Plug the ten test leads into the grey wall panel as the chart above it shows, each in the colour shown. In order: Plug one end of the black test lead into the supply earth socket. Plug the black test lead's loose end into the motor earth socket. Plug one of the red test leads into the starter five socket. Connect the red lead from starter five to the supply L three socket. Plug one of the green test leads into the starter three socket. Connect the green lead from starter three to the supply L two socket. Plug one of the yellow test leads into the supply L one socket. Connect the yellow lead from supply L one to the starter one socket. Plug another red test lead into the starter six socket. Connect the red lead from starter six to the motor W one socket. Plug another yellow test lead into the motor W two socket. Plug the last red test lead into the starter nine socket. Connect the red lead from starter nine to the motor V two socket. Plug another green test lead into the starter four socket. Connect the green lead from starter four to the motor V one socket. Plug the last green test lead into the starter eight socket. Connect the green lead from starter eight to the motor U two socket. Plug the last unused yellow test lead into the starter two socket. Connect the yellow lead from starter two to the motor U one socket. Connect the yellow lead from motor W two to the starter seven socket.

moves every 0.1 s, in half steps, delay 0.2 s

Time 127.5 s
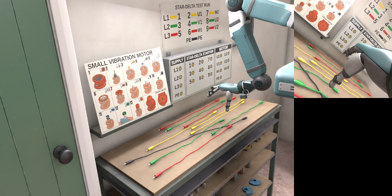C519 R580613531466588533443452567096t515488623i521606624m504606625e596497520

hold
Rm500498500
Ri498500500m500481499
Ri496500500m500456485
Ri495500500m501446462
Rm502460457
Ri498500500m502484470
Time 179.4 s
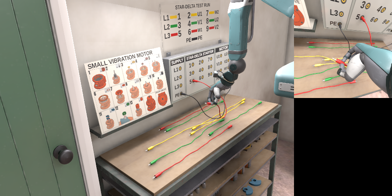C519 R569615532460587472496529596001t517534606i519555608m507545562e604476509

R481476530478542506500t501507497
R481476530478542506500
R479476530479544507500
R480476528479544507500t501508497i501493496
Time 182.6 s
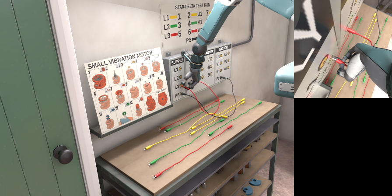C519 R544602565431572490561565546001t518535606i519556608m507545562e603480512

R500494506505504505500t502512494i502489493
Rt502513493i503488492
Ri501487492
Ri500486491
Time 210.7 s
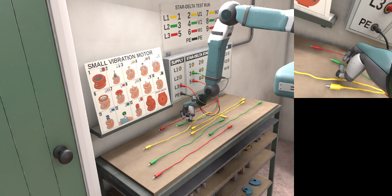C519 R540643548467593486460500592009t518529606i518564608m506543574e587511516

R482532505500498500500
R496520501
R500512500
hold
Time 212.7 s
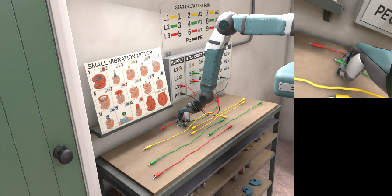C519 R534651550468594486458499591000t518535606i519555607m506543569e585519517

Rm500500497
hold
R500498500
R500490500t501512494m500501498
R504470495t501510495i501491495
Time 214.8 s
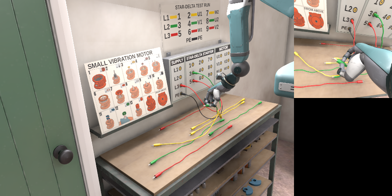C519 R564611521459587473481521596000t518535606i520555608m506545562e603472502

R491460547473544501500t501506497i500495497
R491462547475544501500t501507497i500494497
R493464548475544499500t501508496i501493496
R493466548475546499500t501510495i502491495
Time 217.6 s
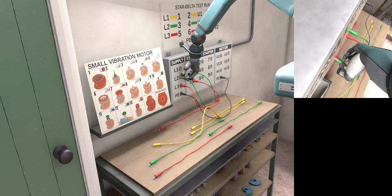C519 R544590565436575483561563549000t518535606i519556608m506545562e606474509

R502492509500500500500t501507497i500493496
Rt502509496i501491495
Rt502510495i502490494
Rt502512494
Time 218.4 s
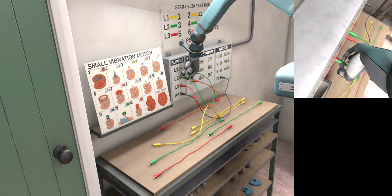C519 R544589566436575483561563549000t518535606i519556608m506545562e606474509

R495502503t505525482i506477481
R492502506t505526482i506476481
R489500511
R486498515
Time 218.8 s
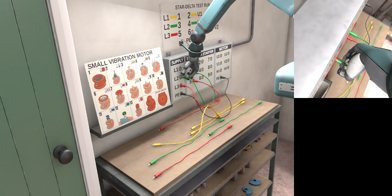C519 R543589566436575483561563549000t518536606i519556608m506545563e606474509

R486498515
R486498515
R485498517
R486496515
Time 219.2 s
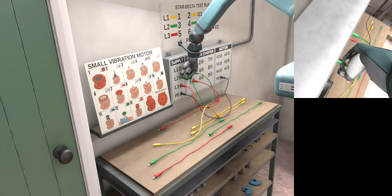C519 R542589567436575483561563548000t517536606i518556609m506545563e605476510

hold
R490494508
hold
hold
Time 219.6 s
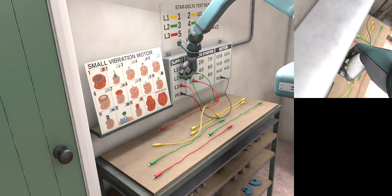C519 R541589568436575483561563548000t517536606i518556609m506545563e605476510

R490496508502498501500
R490496506
R489496509
R486496513
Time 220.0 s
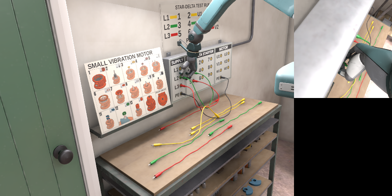C519 R541589568436575483561563549000t517537606i518556609m506545563e605476510

R488498515
R489498518
R489498516500500500500
hold
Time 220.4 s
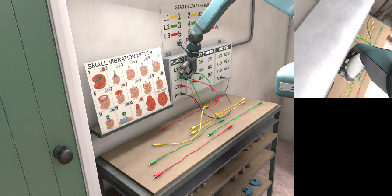C519 R541589568436575483561563549000t516537606i518556609m506545563e605476510

hold
R494498507t504520487i505480485m500500499
R499500502t501507496i501492496m500500499
R500500500t500499500i500501500m500500501
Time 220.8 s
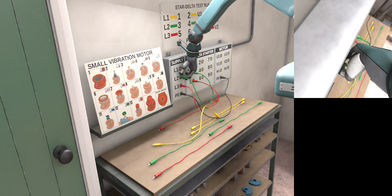C519 R541589568436575483561563549000t516537606i518556609m506545563e605476510

R499500502500500500500t500497500i500503500m500500501
R498500501t500495500i499505500
Rt501489501i499512499m500499505
Ri499509499m500498507
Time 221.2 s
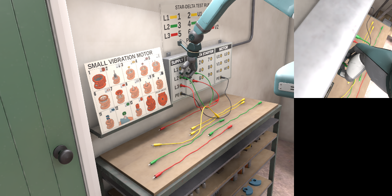C519 R542589568436575483561563549003t516534607i518558609m506545564e605476510

Rt501497500i500505499m500499507
Rt501502499m500500505
R501498498t500503499i500499500m500500504
hold
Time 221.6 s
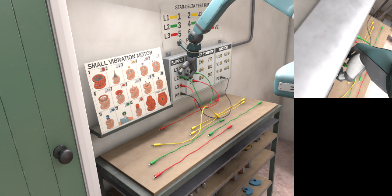C519 R542589568436575483561563549015t517525607i517567608m506543571e605476510

hold
hold
R509494498
R522486494500502500500
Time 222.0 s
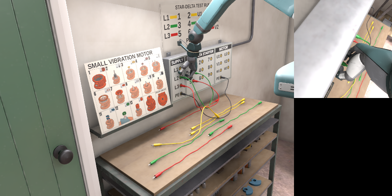C519 R542589568436575483561563549013t517527607i517567608m506543574e605475510

R547478472500504500500
R567476446502502501500
R556482418507490504500
R529494402513476506500t500499500
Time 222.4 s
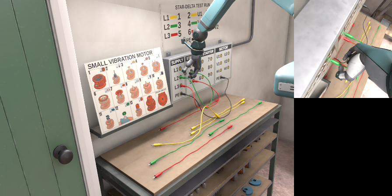C519 R552585560435574485560563549013t517527607i517567608m506543574e611468505

R496506401516466509500t501500500
R472512407520460510500
R460514410522458512500t500501500
R457516414522458512500
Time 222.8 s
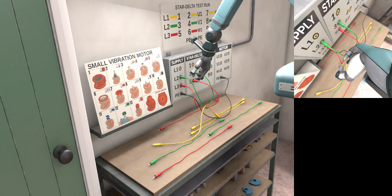C519 R551586540435572478541558570013t518527607i517567608m506543574e614461495

R453526414522458512500
R448536417523458513500
R442548424523458515500
R439558427523460515500
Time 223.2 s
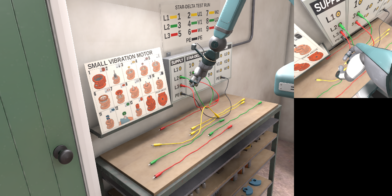C519 R542591525436571471515549586012t517528607i517567608m506543574e607462491

R435570434523462515500
R434578440523466515500
R435584449521470514500
R436588455519472514500
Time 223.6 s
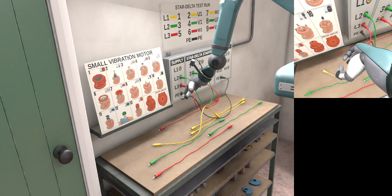C519 R529605511438570465486533593012t517528607i517567608m506543574e591476491

R436592460519474514500
R437592464519476514500
R437594466519478514500
R439590467519478514500
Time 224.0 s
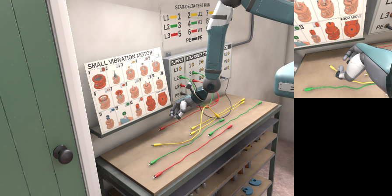C519 R516623502439570463465518592012t517528607i517567608m506543574e576497490

R450576472515482512500
R462560479512488510500
R474542489509492507500
R481528493507494506500
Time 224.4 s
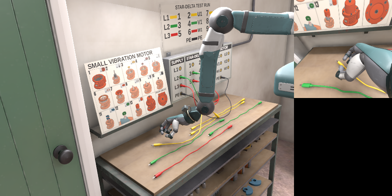C519 R505639496438569463452504588012t517528607i517567608m506543574e569517486

R491514495
hold
hold
hold
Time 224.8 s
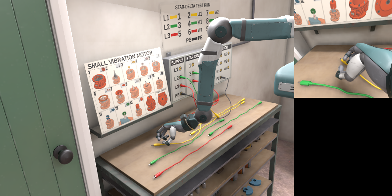C519 R503643494437569464450500586012t517528607i517567608m506543574e568523485

R499500502
R496504505
R486516521501502498500
R473528536501504498500
R476534533
R488532520500502500500
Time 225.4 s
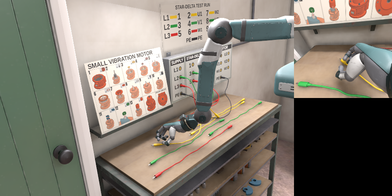C519 R501645497437569465451500587012t517528607i517567608m506543574e568526487

R498522508500502500500
R501512504
R501506502
hold
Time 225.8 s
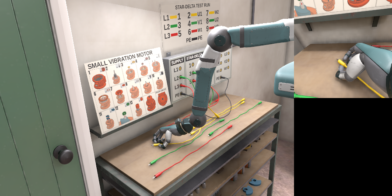C519 R498651501437569466452500588012t518528607i518566608m506543574e568531488

Rt500505500i500495500
R502506501
Ri500495500
Ri500495500
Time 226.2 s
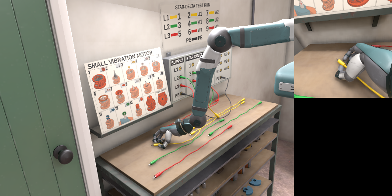C519 R498651501437569466452500588009t518530607i518564608m506543574e568532488

Rt499502500i500495500
Ri501495500
Rt500503500i501495500
Rt499498500i500497500
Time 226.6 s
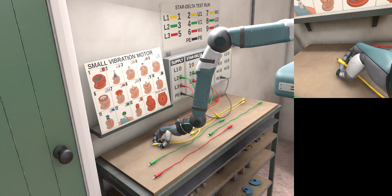C519 R498651501436569466452499588004t518533607i518561608m506543574e568532488

Rt499503498i500496498m500500499
Rt500508495i501492495m500500497
Rt501512493i502489493
Rt501511494m500500497
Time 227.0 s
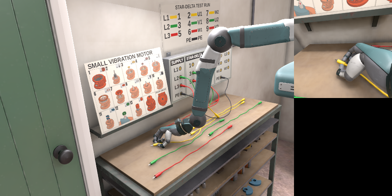C519 R498651501436569466452500588002t518534606i518559608m506543573e568532488

Rt501511495i502489495m500500497
R501504498m500500497
Rm500500497
Rt501512495m500500497
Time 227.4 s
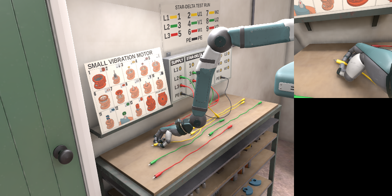C519 R498651501437569466452500588000t518535605i519557607m506544570e568532488

Rt501512494i503488493m500500497
hold
R501498498m500500497
R499486496498500499500
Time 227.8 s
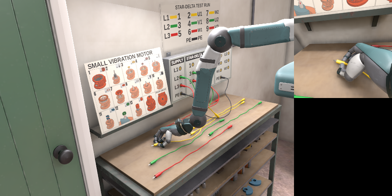C519 R498651501437569466452500588000t518536605i518557607m506544566e568532488

R492462483494500498500
R488440468492498498500t501508496i502492495m500501499
R487428457488498497500t501505498i501495497m500501499
R484426452487498494500
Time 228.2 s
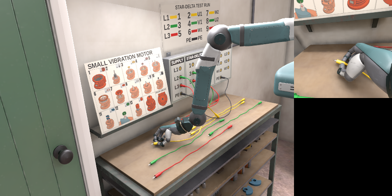C519 R497646499437569464452502588000t518536605i519557607m506544563e568524486

R484424452487498494500
R484422454488498497500
R485420458487500496500
R485418463487502494500
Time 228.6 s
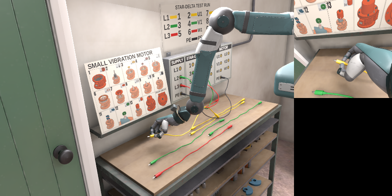C519 R494630490440568458452511587001t518536606i518557608m506545562e569508481

R488416470487502494500
R488414474489504495500
R489414480489504495500
R490414485489506493500
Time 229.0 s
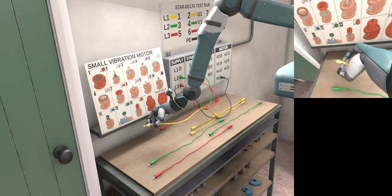C519 R492612482441566453454521586001t518536606i518557608m506545562e575492476

R491414487489506493500
R491414489489506495500
R490414491489508495500
R492414492489508493500
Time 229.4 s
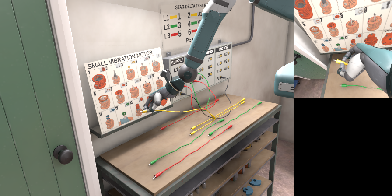C519 R490594479442564450459530586001t518536606i518557608m506545562e583479473

R492412492489508493500
R492412492491508495500
R491412493491508495500
R491414493491508493500
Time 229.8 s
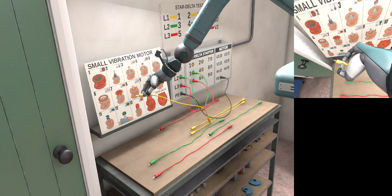C519 R488575478442563448465538586001t518536606i518557608m506545562e592468471

R492414492489508493500
R492416492491508493500
R494430492493506494500
R495446495495504496500
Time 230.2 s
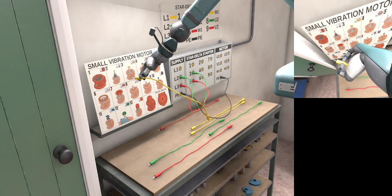C519 R486557476441561447472546585001t518536606i518557608m506545562e600462469

R497462497497504497500
R497474497
R499488498498502499500
R500496500
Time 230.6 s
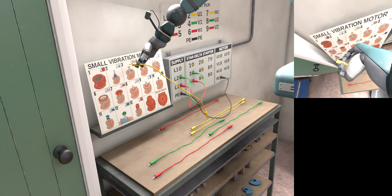C519 R485546476441561447476549584001t518536606i518557608m506545562e603460468

hold
hold
R500500500
hold
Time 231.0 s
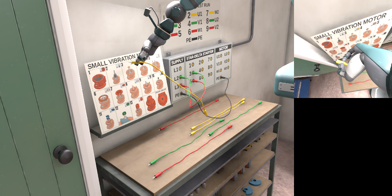C519 R485545475441561447477550583001t518536606i518557608m506545562e603460468

R499500498
R495500496500498500500
R491498493
R492498492500498500500
R492500492
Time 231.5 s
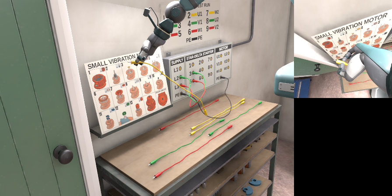C519 R484545474441561447476550583001t518536606i518557608m506545562e602460468

R492500492500498500500
R492498492
R492498492
R492498492500498500500
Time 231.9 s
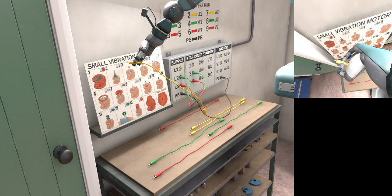C519 R482545473442561446475550583001t518536606i518557608m506545562e601461468

R491498493
R491498493
R492500492500498500500
R492500492
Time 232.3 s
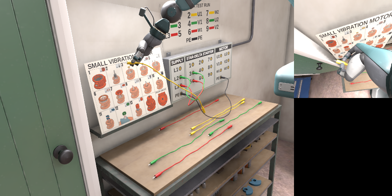C519 R481545471442561445474550583001t518536606i518557608m506545562e600462467

R492498492
R492498492500498500500
R491498493
R491498493
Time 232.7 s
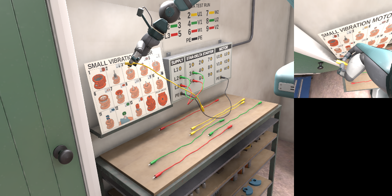C519 R479545469443561445473550582001t518536606i518557608m506545562e599462467

R492498492
R492500492500498500500
R492500492
R492498492
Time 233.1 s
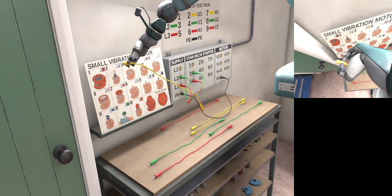C519 R477545468444561444472550582001t518536606i518557608m506545562e597463466

R492498492500498500500
R492498492
R492498492
R491498493
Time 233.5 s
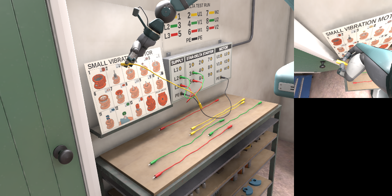C519 R475544466444561444471550582001t518536606i518557608m506545562e596464466

R493500494500498500500
R494500492
R492498492
R492498492
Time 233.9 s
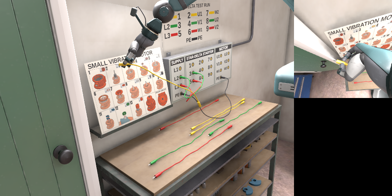C519 R474544464445561443471550582001t518536606i518557608m506545562e595465465

R492498492500498500500
R492498492
R491498493
R491500493
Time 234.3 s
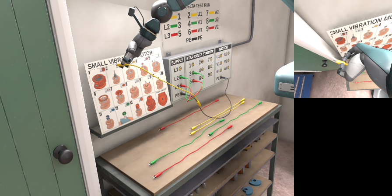C519 R471544462446561442470550581001t518536606i518557608m506545562e594466465

R492500492500498500500
R492498492
R492498492
R492498492
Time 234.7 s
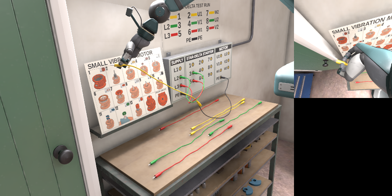C519 R470544461446561442469550581001t518536606i518557608m506545562e592468464

R492498492500498500500
R491498493
R491500493
R492500492500498500500
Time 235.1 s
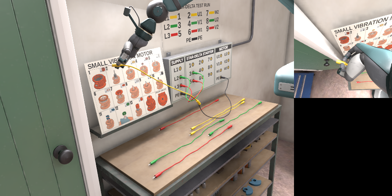C519 R468543459447561441468550581001t518536606i518557608m506545562e591469464

R492498492
R492496492
R492498492
R492500492500498500500
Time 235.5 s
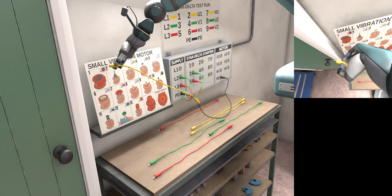C519 R466543457447561441467550580001t518536606i518557608m506545562e590470463

R492500492
R492498492
R494498492
R491498493
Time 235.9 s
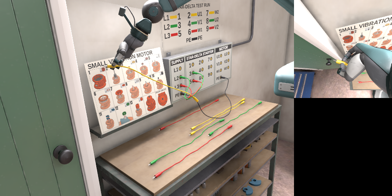C519 R464543455448561440467550580001t518536606i518557608m506545562e588471463

R491498493500498500500
R492498492
R492498492
R491500493
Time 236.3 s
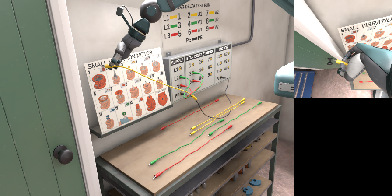C519 R463543454449561440466550580001t518536606i518557608m506545562e587473462

R491500493500498500500
R492498492
R492498492
R492498492
